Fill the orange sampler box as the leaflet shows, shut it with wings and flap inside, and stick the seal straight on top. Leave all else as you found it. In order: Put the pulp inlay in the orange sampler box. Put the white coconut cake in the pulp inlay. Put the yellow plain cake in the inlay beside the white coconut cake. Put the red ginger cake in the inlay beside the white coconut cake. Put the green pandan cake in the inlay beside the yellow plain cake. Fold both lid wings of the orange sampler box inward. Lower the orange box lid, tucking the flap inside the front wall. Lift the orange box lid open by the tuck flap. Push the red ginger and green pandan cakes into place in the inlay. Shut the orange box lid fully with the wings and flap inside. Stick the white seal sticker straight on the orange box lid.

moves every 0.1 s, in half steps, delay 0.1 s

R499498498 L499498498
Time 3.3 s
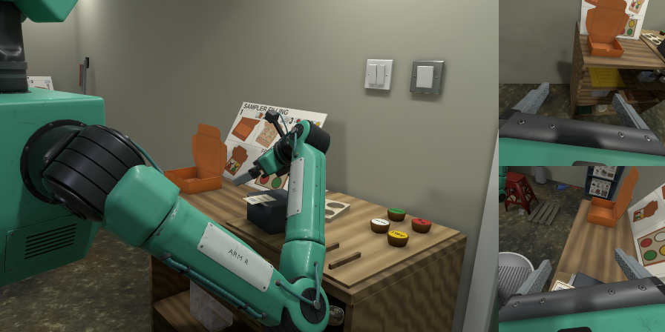C514 R500570511440551561555471578110e521604410 L356570568579546541546500411110e303627503

R499492498 L499492498
R499478498e501482502 L499478498e499480503
R499462498e500464500 L499462498e500464500
R500454496e500456500 L500454496e500456500
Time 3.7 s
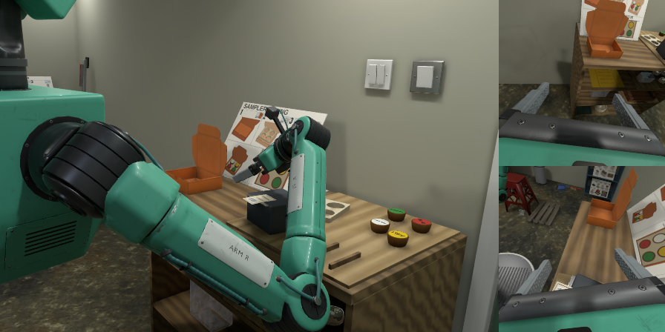C514 R500567511440551561555472578110e521603410 L356567569579546541546500411110e303625504

R500458496e500460500 L500456496e500458500
R499466498e497464499 L499464498e504464495
R500482500e497478499 L500482500e504480495
hold
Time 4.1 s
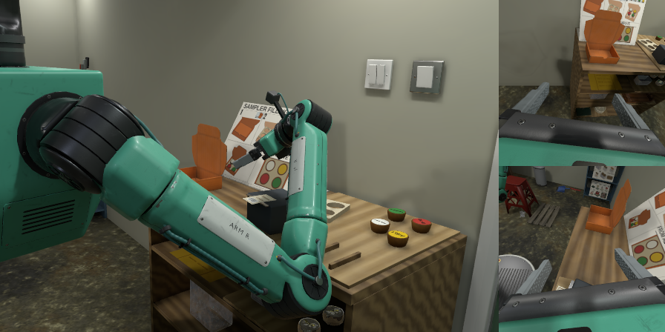C514 R500559511440551561555471578110e521593409 L356559568579546541546500411110e303615503

hold
R499496498 L499496498
hold
hold
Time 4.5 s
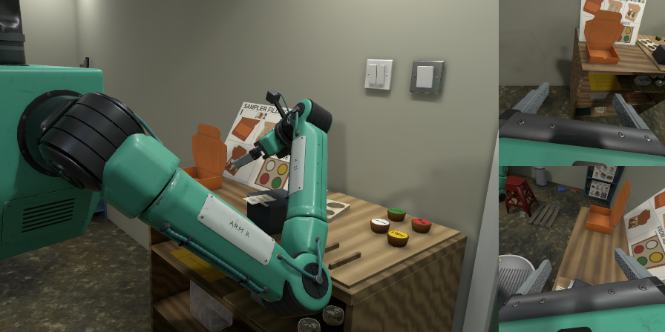C514 R500559511440551561555472578110e521593410 L356559569579546541546500411110e303615503

B501500501
B502499503
B503497506
B505496509
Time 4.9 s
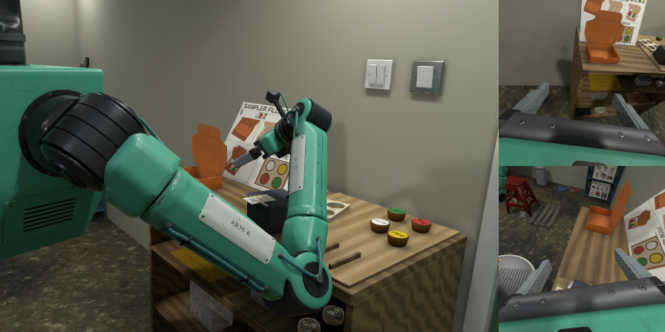C514 R500559512440551561555471579110e521593410 L355559569579546541546500411110e303615503

B507496511
B508495512
B508495513
B508495513
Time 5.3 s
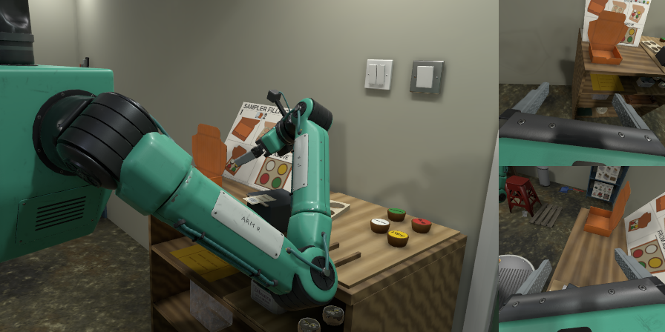C514 R501559517437551558552472581110e526593417 L354559569577546544550500413110e304615501

B507495513
B507495512
B507495511
B506496509
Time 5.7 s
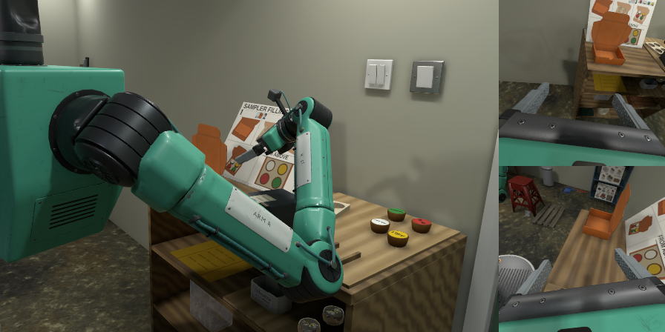C514 R501559522435551556549471582110e529593422 L352559568575546547553500415110e304615499

B504497507
B502499504
hold
hold
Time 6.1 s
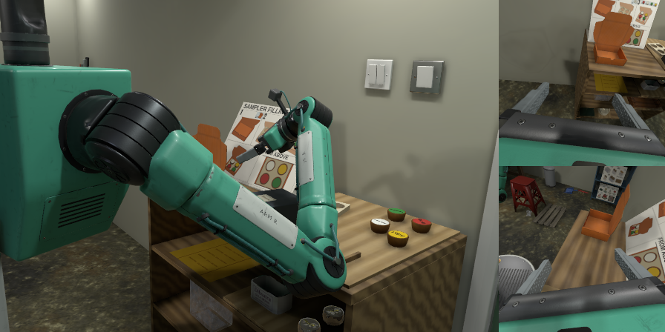C514 R501559525434551555548472583110e531593426 L351559568575546548554500416110e305615498

hold
hold
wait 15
L499496498
R499488498e500490500 L499488498e500490500
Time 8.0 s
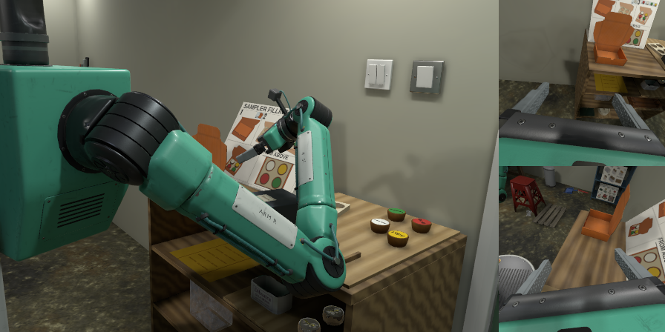C514 R501559524434551555548471583110e531593426 L351559568575546548554500416110e305615498

R499474498e500474500 L499474498e500476500
R499458498e501462502 L499460498e499462503
R500448496e502456506 L500448496e495454509
R501450497e502456504 L501448497e497454508
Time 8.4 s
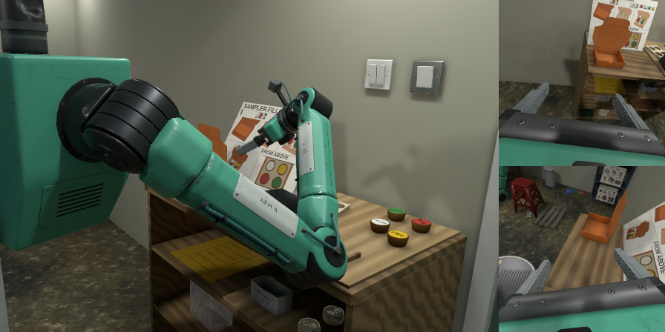C514 R501552525434551555548471583110e531588426 L351552568575546548554500416110e305610499

R499456498e501458502 L499454498e499456503
R499456498e501458502 L499456498e500458500
R499456498e501458502 L499458498e500458500
R499458498e500460500 L499458498e500460500
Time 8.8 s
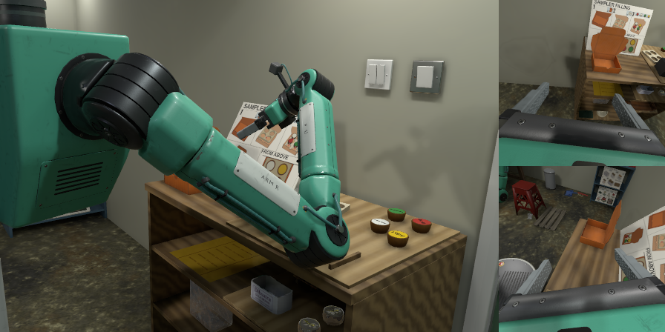C514 R501542525434551555548471583110e531578427 L351542568575546548554500416110e304600500

R499458498e500460500 L499458498e500460500
R500464496e497462499 L500464496e505462496
R500478496e496472495 L500478496e508474488
hold
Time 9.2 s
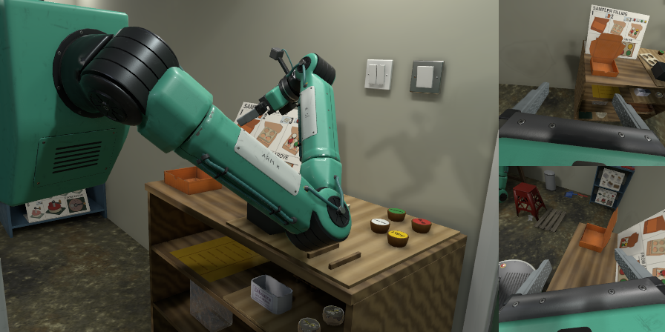C514 R501534524434551555548471583110e531569426 L351534568575546548554500416110e304592499

R499498498
hold
hold
L499496498
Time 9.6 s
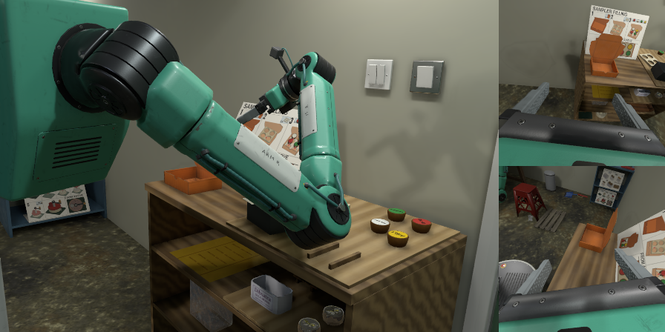C514 R501534525434551555548472583110e531568426 L351534568575546548554500416110e305590498

B502499504
B508494517
B517489534
B524484549
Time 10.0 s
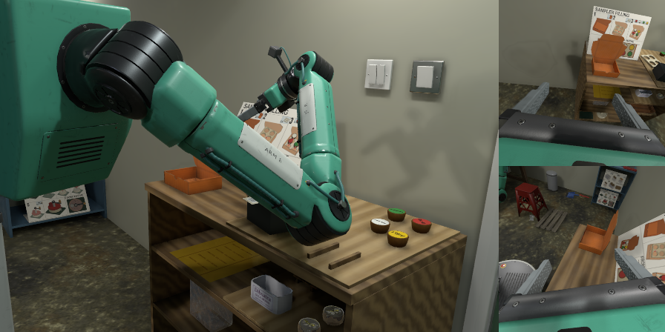C514 R499533531432551552543471585110e535568435 L347534567572546552559500419110e305590495

B527482555
B527483553
B521487543
B513492528
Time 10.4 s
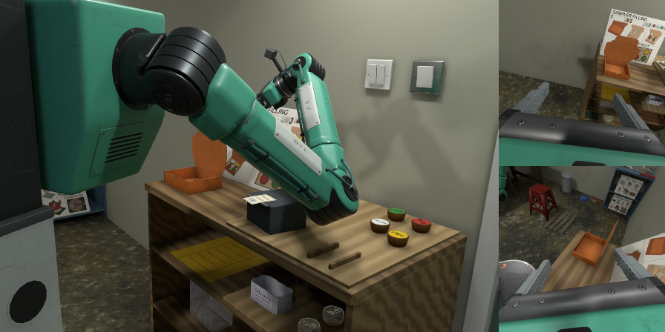C514 R495534550425551542531472591110e542568456 L340534564564546561569500428110e307590488

hold
hold
hold
hold
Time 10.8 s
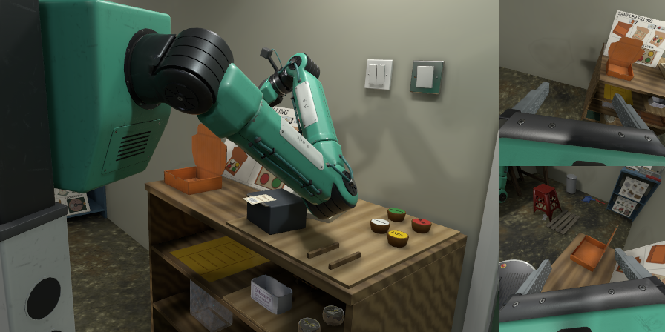C514 R493534554424551539528471592110e544568465 L337534563562546564572500430110e308590485

hold
hold
hold
hold
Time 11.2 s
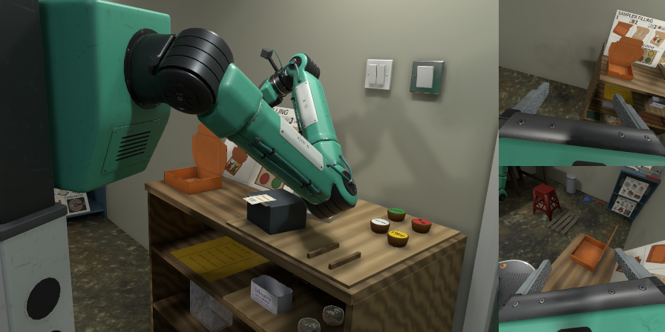C514 R493534554424551539528472592110e544568465 L337534563562546564572500430110e308590485

E495502
E474509
E442519
E410530
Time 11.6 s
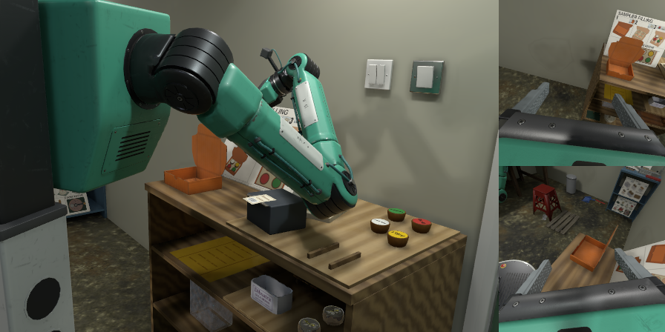C514 R493534554424551539528471592110e544568465 L337534563562546564572500430110e308590485

E389538
E385539
E398535
E429524
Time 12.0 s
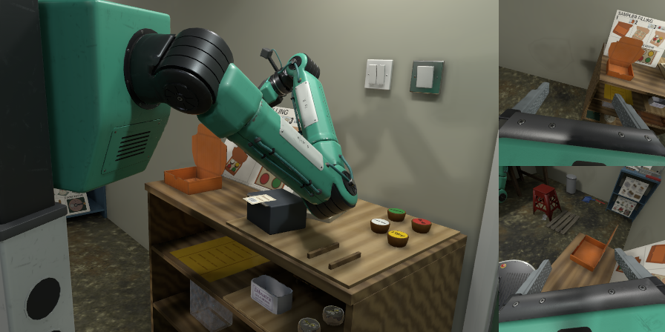C514 R493534554424551539528471592110e544568465 L337534563562546564572500430110e308590485

hold
hold
hold
hold
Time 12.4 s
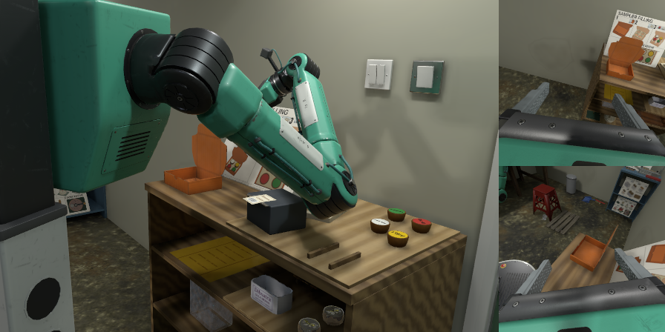C514 R493534554424551539528471592110e544568465 L337534563562546564572500430110e308590485

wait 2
R501500498500502500500 L503500500
R508500497499508502500 L521510510494506500500e472484487
R515502495495516503500 L540520521489514501500e457472492
R521504494493526505500 L560532528485520503500e467474517
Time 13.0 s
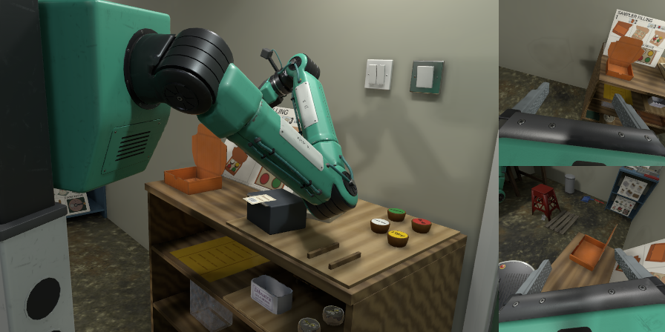C514 R494534554425551541530472591110e544568464 L339535564563547562570499429110e305589484

R526506494492534506460 L578540535483524504460
R531506495491536508460 L589542531483524504460
R531506492491536508460 L594540525483522504460
R531506492490534505475 L596538517486518507460
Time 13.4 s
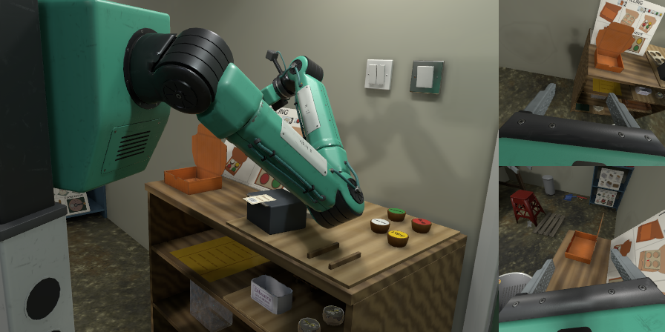C514 R499536553433551554552480583087e546570456 L355543572571556544557491419078e300584490

R531508492490536505500 L599536511489516507460e507490556
R531506492492536506500 L598532505491512508477e517496557
R531506492491536508500 L599532501492510509500e523496556
R531508492491536508500e498508480 L600530496493508508500e530500557
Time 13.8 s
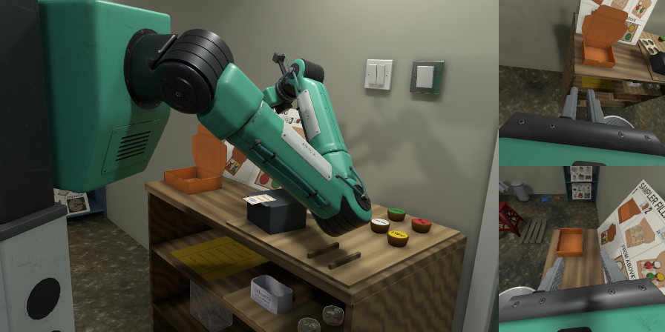C514 R507537552450553568576489565062e548572447 L379553575572564528547485413016e302581505

R532508490490536505500e499508483 L602530495493506508500e540504558
R530508489490534505500e499506486 L599530495495504509500e550506559
R530506489489536507500 L600530494495504512500e561508558
R532508490491536508500 L600530491497500513500e571510555
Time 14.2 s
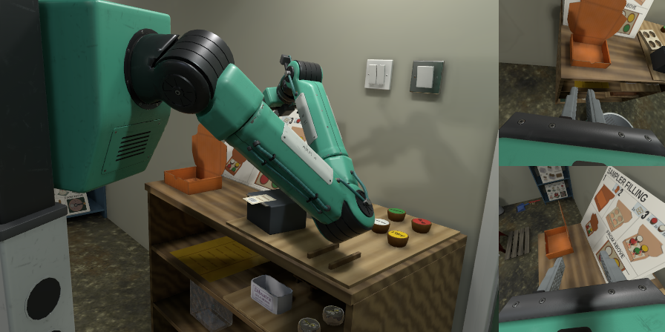C514 R513540550467556575591497542062e548573444 L401560574568570522544484412016e313582517

R532508490492536506500 L600528491498498514500e576512552
R532508488490536505500 L599530492498496514500e585512549
R532506488490534505500 L596532495500494516500e589510544
R530508489489534507500 L595532497498492517500e594506541
